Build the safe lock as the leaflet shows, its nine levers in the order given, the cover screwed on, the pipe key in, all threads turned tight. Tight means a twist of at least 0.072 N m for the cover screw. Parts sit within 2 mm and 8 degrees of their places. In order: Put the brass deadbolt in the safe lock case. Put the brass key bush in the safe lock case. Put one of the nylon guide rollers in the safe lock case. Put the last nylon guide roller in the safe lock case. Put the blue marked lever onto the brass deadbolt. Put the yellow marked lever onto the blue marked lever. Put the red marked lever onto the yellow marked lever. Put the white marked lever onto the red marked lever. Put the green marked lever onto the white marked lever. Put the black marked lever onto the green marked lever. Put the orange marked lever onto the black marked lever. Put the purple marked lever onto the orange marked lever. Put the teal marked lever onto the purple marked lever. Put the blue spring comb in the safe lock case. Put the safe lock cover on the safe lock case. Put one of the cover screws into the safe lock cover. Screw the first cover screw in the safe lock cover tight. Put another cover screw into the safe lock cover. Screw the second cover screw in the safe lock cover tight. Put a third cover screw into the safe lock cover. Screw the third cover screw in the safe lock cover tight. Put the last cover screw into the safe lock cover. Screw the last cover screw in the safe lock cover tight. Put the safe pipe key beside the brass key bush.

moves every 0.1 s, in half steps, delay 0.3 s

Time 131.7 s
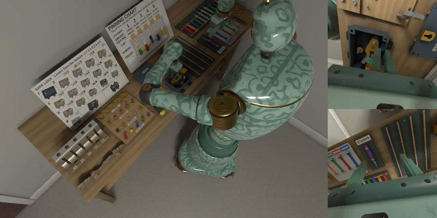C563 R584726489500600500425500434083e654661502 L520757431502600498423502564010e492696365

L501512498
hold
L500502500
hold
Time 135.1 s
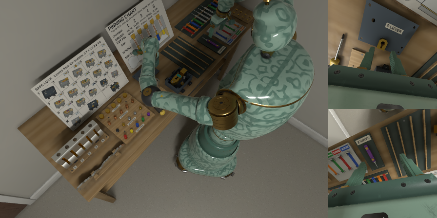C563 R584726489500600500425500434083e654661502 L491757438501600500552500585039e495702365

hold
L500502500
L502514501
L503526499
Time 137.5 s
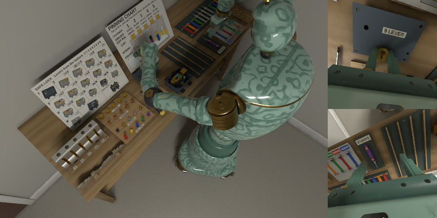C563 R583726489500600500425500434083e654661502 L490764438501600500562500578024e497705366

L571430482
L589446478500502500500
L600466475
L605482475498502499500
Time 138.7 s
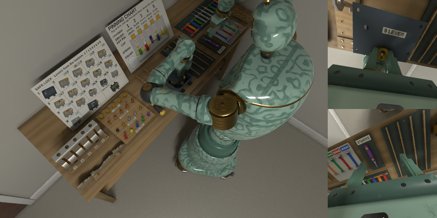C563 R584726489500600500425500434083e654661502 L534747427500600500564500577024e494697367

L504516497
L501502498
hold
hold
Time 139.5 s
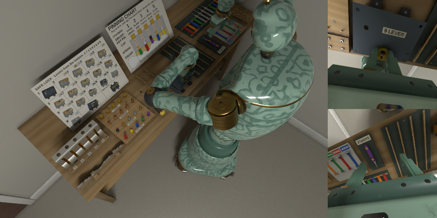C563 R584726489500600500425500434083e654661502 L539757426500600500564500577024e497705367

hold
L502502501500502500500
L503504499
L501506498
L500506500
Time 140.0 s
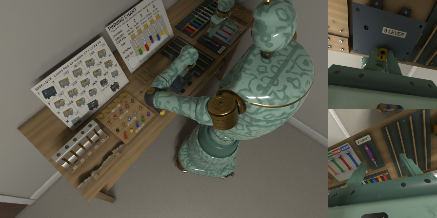C563 R584726489500600500425500434083e654661502 L539758426500600500564500576024e497705366

L500506500
L501504498
L501502498
hold
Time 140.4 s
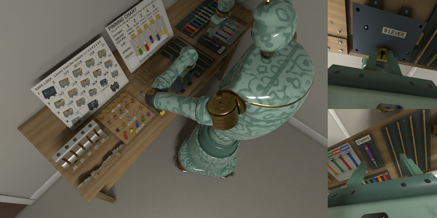C563 R584726489500600500425500434083e654661502 L539760426501600499565500576024e498707366

hold
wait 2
L500500500501500498512
hold
hold
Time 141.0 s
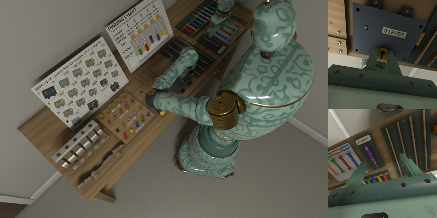C563 R584726489500600500425500434083e654661502 L539760426500600500565500576024e498707366

hold
L501492498
L501476498
L498466492500478500500
L491466479497440501500
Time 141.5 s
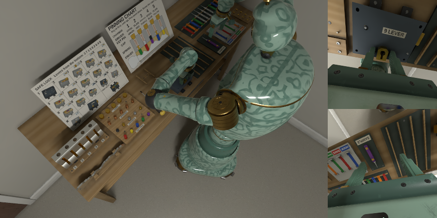C563 R584726489500600500425500434083e654661502 L539760426501600500565499576036e498708366

L487474466498412499500e473466479
L483486456498402499500e472474464
L481496451498402499500e475478459
L481498451497402501500e475478459
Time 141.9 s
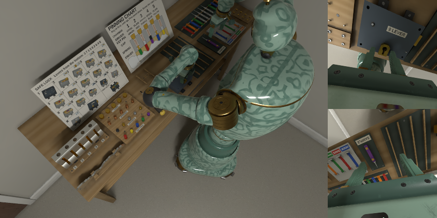C563 R584726489500600500425500434083e654661502 L538755424501600500549500587036e495702365

L482500449497402501500e477480458
L481502451498402499500
L481506451500402500500
L481512451498400499500
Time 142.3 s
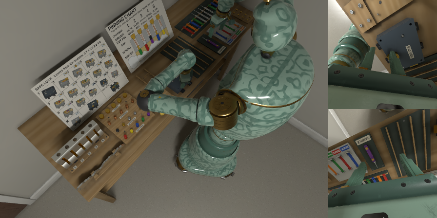C563 R584726489500600500425500434083e654661502 L534753414501600500479500598036e489697357

L481518456498400499500
L484528462497402501500e495508459
L489534469497408501500
L493536480497418501500
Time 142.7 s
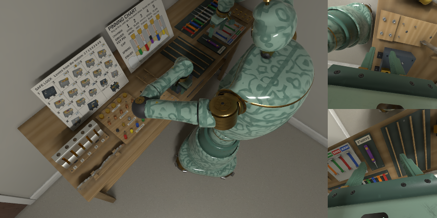C563 R584726489500600500425500434083e654661502 L530754404501600500419501558036e485694347

L498528492500442500500
L499514497500474500500
L501502498500494500500
hold
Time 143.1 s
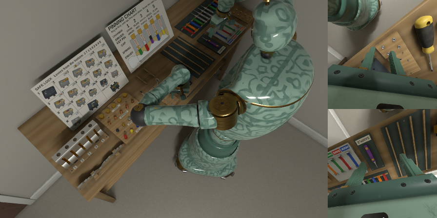C563 R584726489500600500425500434083e654661502 L527761397501600499400501495036e485696340

hold
L500508500500500500483
L500516500
L500518500
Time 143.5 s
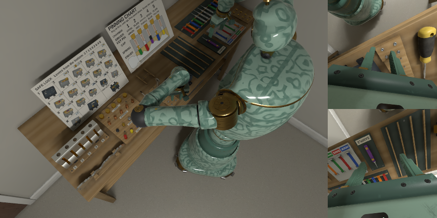C563 R584726489500600500425500434083e654661502 L527763397501600499402501483036e485697340

L500514500
L501510498
L501506498
hold
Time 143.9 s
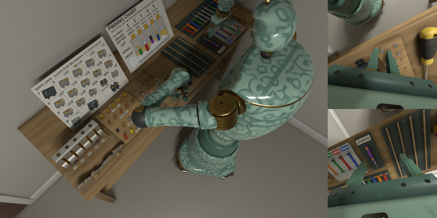C563 R584726489500600500425500434083e654661502 L527765397501600499402501482019e486698339

L500500500
L500500500
hold
L500500500500500500488
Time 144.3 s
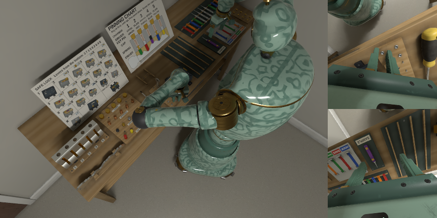C563 R584726489500600500425500434083e654661502 L527767397501600499402501483019e486699339

hold
hold
hold
hold
hold
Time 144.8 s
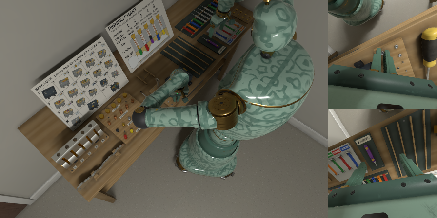C563 R584726489500600500425500434083e654661502 L527767397501600499402501483008e486699339

L503482499502496501500
L504462502502488501500
L508446514500474500500
L518440530498460499500
L532444554500446500500
L546458575500438500500
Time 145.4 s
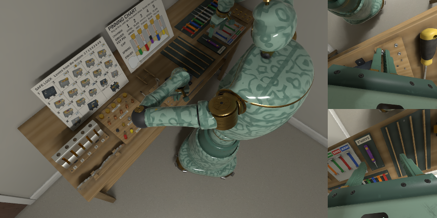C563 R584726489500600500425500434083e654661502 L528763397500600500402500479008e485697340

L554476589498434499500
L556488594500432500500e541488609
L555496591500434500500
L550500584501440498500
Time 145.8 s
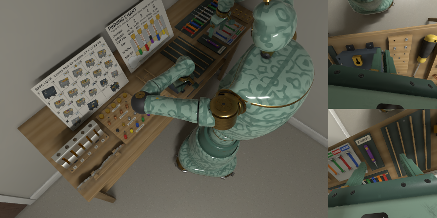C563 R584726489500600500425500434083e654661502 L534753408500600499417500445008e486689354

L543508571503448499500
L533516557502456501500
L521524536502466501500
L512528520503474499500
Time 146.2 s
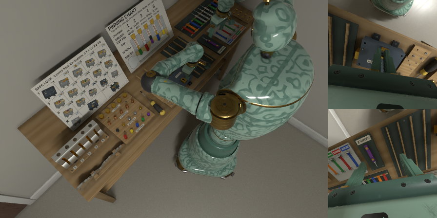C563 R584726489500600500425500434083e654661502 L544751425500600498447499415008e495686376

L503520506503486499500
L500508500
hold
hold
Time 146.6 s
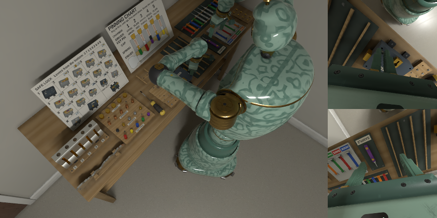C563 R584726489500600500425500434083e654661502 L550756436500600499476499403008e502687384

L500502500501500498500
L500504500
hold
hold
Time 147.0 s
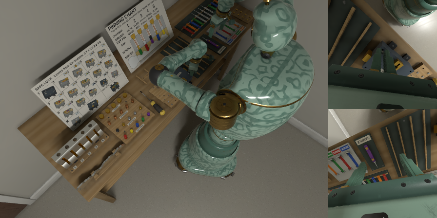C563 R584726489500600500425500434083e654661502 L550757436501600499478500402008e502688384

L501500498
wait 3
L501500498498500499500
L501502498
L501506498
L500508500
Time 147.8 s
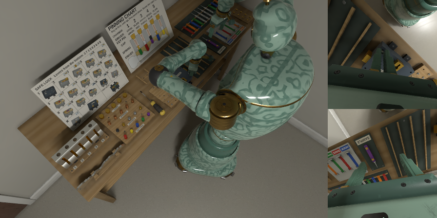C563 R584726489500600500425500434083e654661502 L550758436501600500478500402008e502689383

L500508500
L500506500
hold
hold
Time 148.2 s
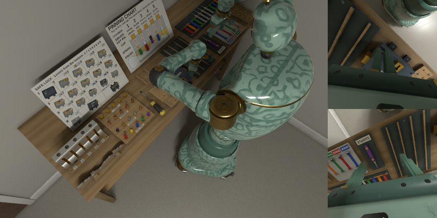C563 R584726489500600500425500434083e654661502 L550759436502600499478499402008e502690383

L501500498502548501500e501516494
L500498500504598502500
L500498500502620501500
L500498500502620501500
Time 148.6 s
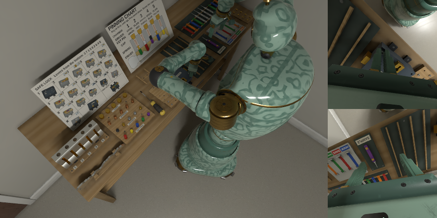C563 R584726489500600500425500434083e654661502 L550760436502600499478499402008e502690383

L500498500500622500500e504524493
L502498501500620500500
L502498501500620500500
L502498501503620499500
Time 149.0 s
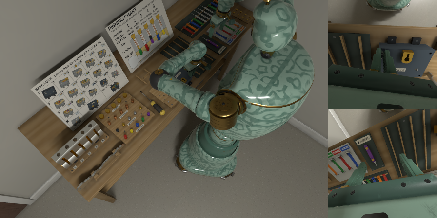C563 R584726489500600500425500434083e654660502 L550760436501600500416500446008e503694382

L502498501503620499500e504524493
L502498501502620501500
L502498501500620500500
L502498501500622500500e510522494
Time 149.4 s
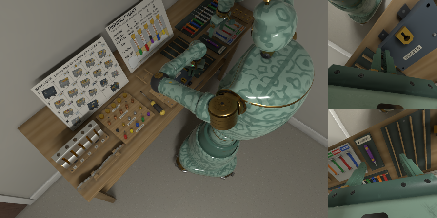C563 R584726489500600500425500434083e654661502 L550760436501600499405501532008e504699381

L503498499500622500500
L503498499503620499500
L503498499501620498500
L503498499500622500500e509522496
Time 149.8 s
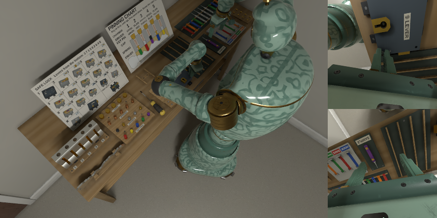C563 R584726489500600500425500434083e654661502 L550760436501600499465501594008e505703380

L503498499500620500500
L503498499501620498500
L503498499501622498500
L503498499502622501500e511520492
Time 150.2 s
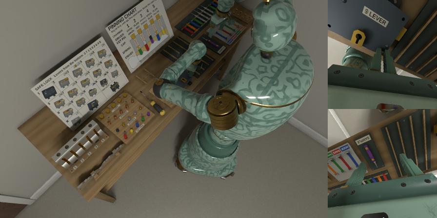C563 R584726489500600500425500434083e654661502 L550760436500600499551501586008e507707379

L501500498502620501500
L501500498500620500500
L501500498498620499500e512520495
L500500500498610499500
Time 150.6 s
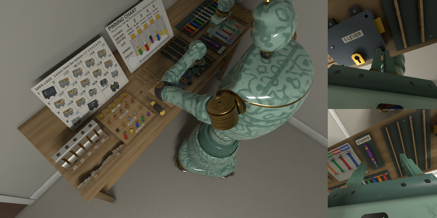C563 R584726489500600500425500434083e654661502 L550760436500600499599500515008e509711378

L500500500500570500500
hold
L500498500500504500500
hold
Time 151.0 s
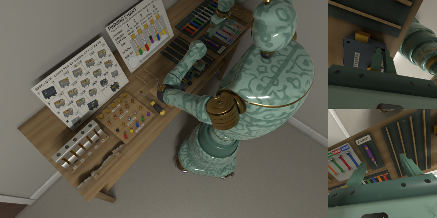C563 R584726489500600500425500434083e654661502 L550760436500600499576499435008e511715377

hold
L500498500500500500507
hold
hold
